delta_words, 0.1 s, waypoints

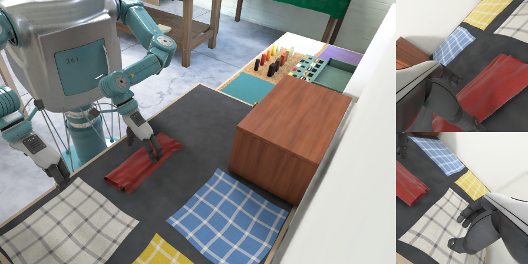R -329 584 451, 0 100 0, 82 0 -58, 36, tips 15 22 125, 21 72 125, 4 72 125. L -138 644 615, 0 100 0, -81 0 58, 96, tips 15 9 124, 21 -102 126, 4 -102 126. Base. Camera 687, 4 67 74, 100 -6 0

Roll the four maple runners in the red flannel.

R left 1 near 2 close 1t500500500i500500500m500499500 L down 22 tipaway 0 open 1t500500500i500501500m500500500 B500500500
